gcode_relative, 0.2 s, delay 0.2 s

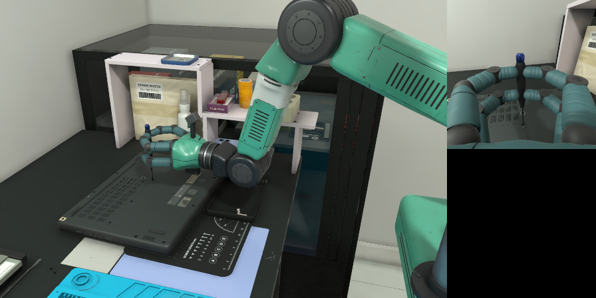R 283 699 907, 18 98 0, 98 -18 0, 5, tips 19 -11 130, 18 10 130, -18 10 130, -18 -11 130. Camera -444 314 1280, 87 24 -44, 27 -96 0

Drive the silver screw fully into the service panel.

G91 G1 X0.1 Y-0.1 Z0.0 A0.0 B-0.3 C-7.5 S0.0
